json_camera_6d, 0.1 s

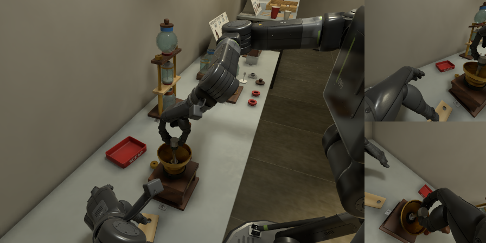R -22 54 677, -2 82 57, -92 -24 30, 20, tips 15 28 124, 24 63 125, 6 64 125, -10 42 56, -22 42 51. L -135 196 557, 18 37 91, 80 49 -35, 96, tips 15 12 123, 21 -106 124, 4 -106 125, -13 -107 122, -28 -104 102. Base. Camera 650, 2 -81 -58
{"right": {"position": [-0.022, 0.054, 0.677], "rotation": [-0.384, 0.523, -0.761, -0.923, -0.239, 0.302], "gripper": 0.020, "thumb": [0.015, 0.028, 0.124], "index": [0.024, 0.063, 0.125], "middle": [0.006, 0.064, 0.125], "ring": [-0.010, 0.042, 0.056], "little": [-0.022, 0.042, 0.051]}, "left": {"position": [-0.135, 0.196, 0.557], "rotation": [0.577, -0.790, 0.205, 0.797, 0.491, -0.352], "gripper": 0.096, "thumb": [0.015, 0.012, 0.123], "index": [0.021, -0.106, 0.124], "middle": [0.004, -0.106, 0.125], "ring": [-0.013, -0.107, 0.122], "little": [-0.028, -0.104, 0.102]}, "base": [0.000, 0.000, 0.000]}

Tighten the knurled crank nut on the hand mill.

{"right": {"position": [-0.022, 0.055, 0.677], "rotation": [-0.784, 0.347, -0.515, -0.621, -0.467, 0.630], "gripper": 0.006, "thumb": [0.018, 0.042, 0.120], "index": [0.022, 0.056, 0.123], "middle": [0.006, 0.060, 0.123], "ring": [-0.011, 0.042, 0.056], "little": [-0.021, 0.041, 0.052]}, "left": {"position": [-0.136, 0.196, 0.557], "rotation": [0.578, -0.790, 0.206, 0.797, 0.491, -0.352], "gripper": 0.096, "thumb": [0.015, 0.012, 0.123], "index": [0.021, -0.106, 0.124], "middle": [0.004, -0.106, 0.125], "ring": [-0.013, -0.107, 0.122], "little": [-0.028, -0.104, 0.102]}, "base": [0.000, 0.000, 0.000]}
